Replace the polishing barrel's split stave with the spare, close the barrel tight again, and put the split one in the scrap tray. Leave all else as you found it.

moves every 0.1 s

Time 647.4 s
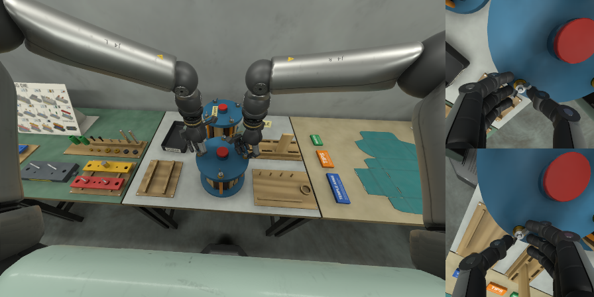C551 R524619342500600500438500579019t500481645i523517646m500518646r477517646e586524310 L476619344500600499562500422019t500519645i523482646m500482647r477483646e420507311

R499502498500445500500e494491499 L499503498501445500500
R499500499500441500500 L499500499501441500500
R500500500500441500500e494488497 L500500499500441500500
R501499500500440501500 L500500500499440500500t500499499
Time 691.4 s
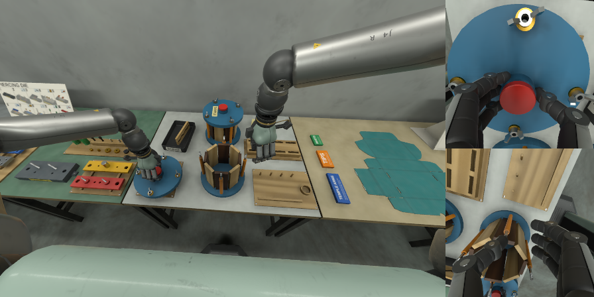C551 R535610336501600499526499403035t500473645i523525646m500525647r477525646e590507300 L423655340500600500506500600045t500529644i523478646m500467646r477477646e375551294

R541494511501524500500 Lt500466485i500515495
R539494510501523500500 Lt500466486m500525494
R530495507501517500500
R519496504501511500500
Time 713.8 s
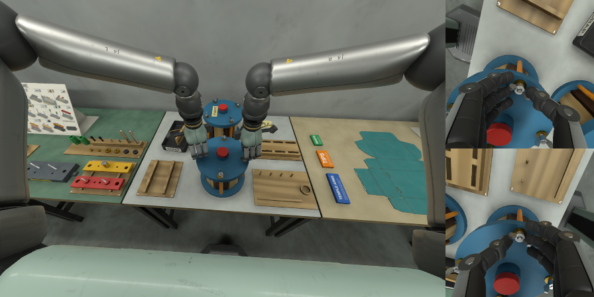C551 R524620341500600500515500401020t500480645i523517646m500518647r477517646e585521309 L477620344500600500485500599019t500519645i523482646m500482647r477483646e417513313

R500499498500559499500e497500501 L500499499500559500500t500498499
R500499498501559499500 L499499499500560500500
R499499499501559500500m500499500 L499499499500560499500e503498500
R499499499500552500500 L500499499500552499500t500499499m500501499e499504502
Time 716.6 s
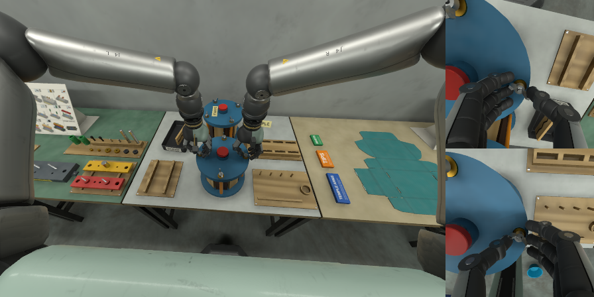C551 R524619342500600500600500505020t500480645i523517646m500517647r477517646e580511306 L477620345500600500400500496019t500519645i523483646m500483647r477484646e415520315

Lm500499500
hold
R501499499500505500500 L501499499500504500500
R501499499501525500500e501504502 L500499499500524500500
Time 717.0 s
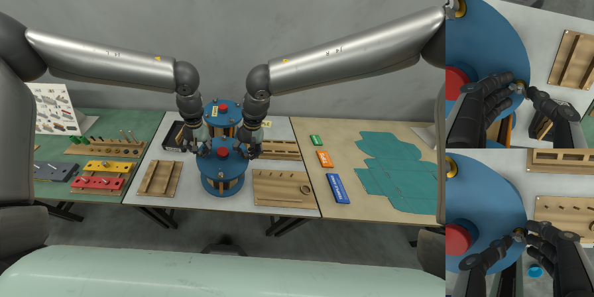C551 R524619342500600500600500502019t500480645i523517646m500517647r477517646e580511306 L477620345500600500400500499020t500520645i523482647m500482647r477482646e415520315

R501500499501547500500t500502500 L500499499500546500500
R500500499500558500500 L501499499500558500500
R500500499500560500500 L501500499500560500500t500499499m500501500e507491498
R501500499501560500500 L500500499500561500500
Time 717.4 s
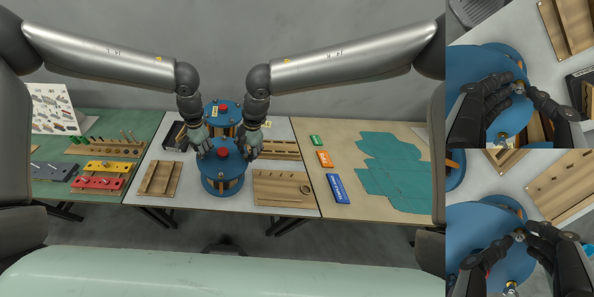C551 R524620342500600500573500431019t500481645i523517646m500517647r477517646e583516308 L477620345500600500427500569020t500520645i523482647m500482647r477482646e417516314

R501499498501559500500e503511504 L500499499500559499500e507488496
R500499498500560500500 L500499498500561500500t500499500
R500500499500560500500 L500499498500560500500
R500500499500560500500e501511504 L500499499500560500500
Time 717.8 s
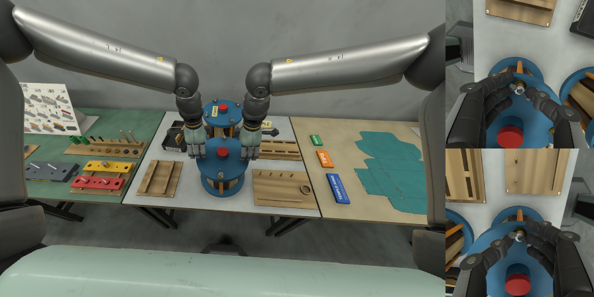C551 R524620342500600500493500400019t500481645i523517646m500518647r477517646e585521309 L476620344500600500508500600020t500520645i523482647m500482647r477482646e419511312

R500499499500559499500e497501501 L500499499500559500500m500501499e503498500
R499499498500560499500 L500499499500560500500m500502499
R499499499501553500500 L499499499500553499500e498504502
R500497499501510500500t500500499 L500497499501510500500
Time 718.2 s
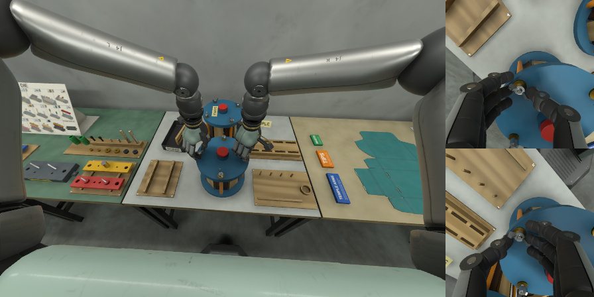C551 R524620342500600500421500438019t500481645i523517646m500518647r477517646e586523310 L476620344500600500579500561019t500519645i523482647m500482647r477482646e420510312

R500495498500466500500 L500495499500466500500
R500493498499444500500 L500493499500444500500
R500492499499440500500t500499500 L500492499500440500500m500500501
R501492499500441500500 L500492498500441500500e496508502
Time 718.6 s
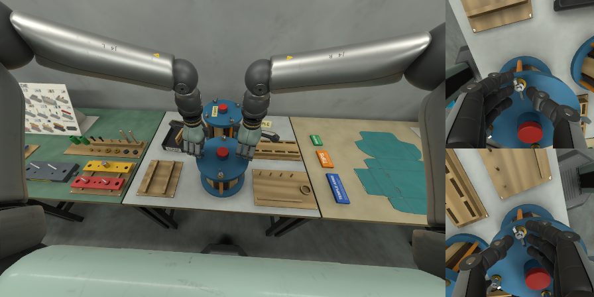C551 R524617342500600500475500403019t500481644i523517646m500517647r477517646e585519309 L477618345500600500526500597018t500519645i523482647m500483646r477482646e416514313

R501493499500440501500e495484494 L500493499500440500500t500501500m500499500e497507502
R501494499499440500500 L501494498500440500500e499508503
R501494499499439500500 L501495499500439501500e500505503
R500497499500441500500 L500497499500441500500e502506503
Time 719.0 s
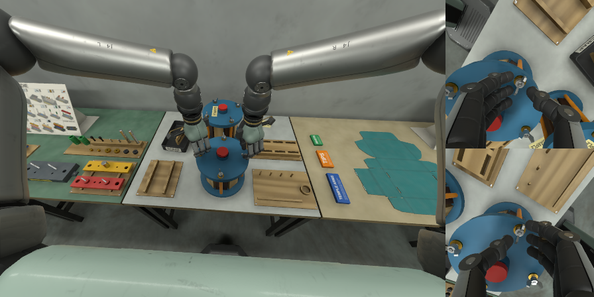C551 R524615342500600500551500414019t500481645i523517646m500517647r477517646e582512306 L477615344500600500450500587019t500519645i523482647m500483646r477482646e414516314

R501499499500442500500 L501499499500441500500
R501500499499442500500 L500500499500441500500
R500499500499440501500 L500499500500440500500e502501501
R500501500500439501500 L500501499500440500500t500499500e503498500
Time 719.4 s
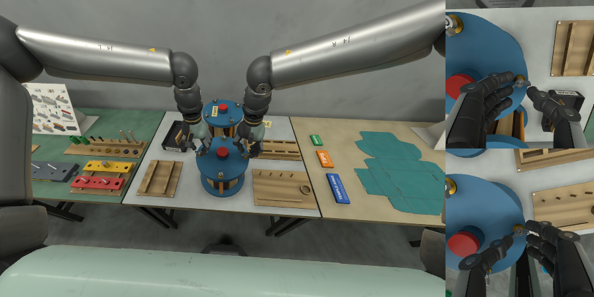C551 R524615342500600500600500495019t500481645i523517646m500517647r477517646e580507304 L477615345500600500400500506019t500520645i523482647m500482646r477482646e413519314

R501502499500440500500 L501502499500440500500
R501506498500441500500e486491498 L500506499500441500500
R499510499500448500500 L499510499500448500500
R499510499500489500500e499509506 L500510499500489500500
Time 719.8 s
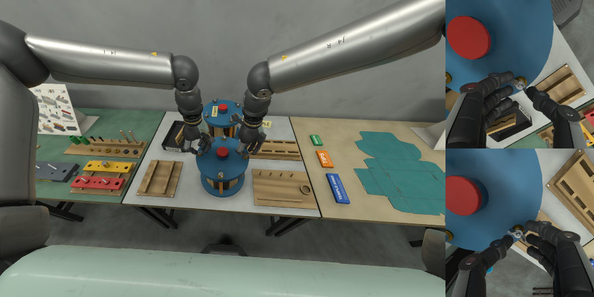C551 R524617342500600500575500566019t500481645i523517646m500517647r477517646e575503303 L477617345500600500424500435019t500519645i523482647m500482646r477482646e412523316

R501507499500534500500e509518509 L501507499500534500500
R502503499500556500500 L501503499500556500500
R501501499501559500500 L501501499500559500500
R500500499501559500500 L501500499500559500500
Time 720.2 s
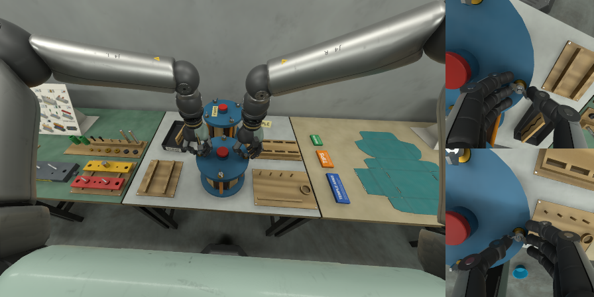C551 R524619342500600500599500513020t500480645i523517646m500517647r477517646e579510306 L477620345500600500401500488019t500519645i523482647m500482646r477482646e414522316

R500500499501559500500t500501500 L501500499500559499500
R501500499501560500500e506513505 L500499499500560499500e505489497
R501500499500560500500t500502500 L500499499501560500500
R500499499500559500500 L501499499501559500500
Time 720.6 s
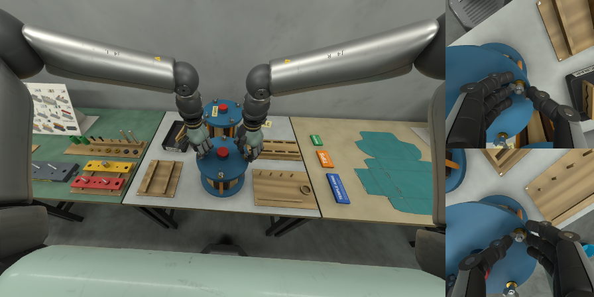C551 R524620342500600500572500431020t500480645i523517646m500518647r477517646e583516308 L477620345500600500428500569020t500519645i523482647m500482646r477482646e416517315

R500499499500558500500 L501499498500559500500m500501500e507489497
R500500499501559499500 L500499498500560500500
R500500498501561499500e502511504 L500499499500560500500
R500499498500560500500e500505502 L500500499500559500500m500501500
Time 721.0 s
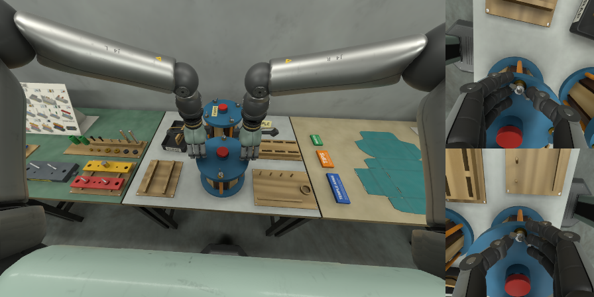C551 R524620342500600500494500400019t500481645i523517646m500518647r477517646e585521309 L477620344500600500506500600020t500520645i523482647m500482647r477482646e418513313

R500499499500561500500e499501501 L499499499500561500500t500499499
R499499499501559500500 L499499499500559500500m500502500e505495499
R499499499501551500500 L499499499500551500500e500503502
R499498499500511500500e501507502 L500498499500511500500e492514505
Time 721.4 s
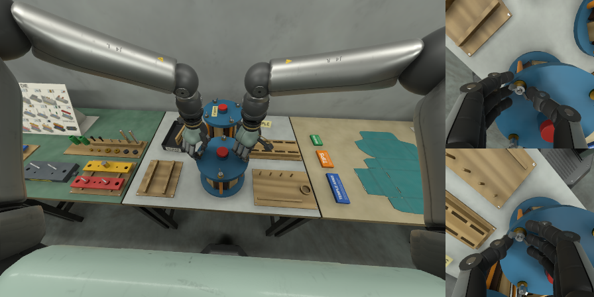C551 R524620342500600500422500438019t500481645i523517646m500518647r477517646e585523310 L476620345500600500579500562019t500519645i523482647m500482647r477482646e419510312

R500496499499467500500 L500496499500467500500
R500493499499444500500 L499493499500444500500
R500491498500439500500t500499500 L500491498500440500500m500499500
R501491498500440500500e495483495 L501491498500441500500m500499500e496507502
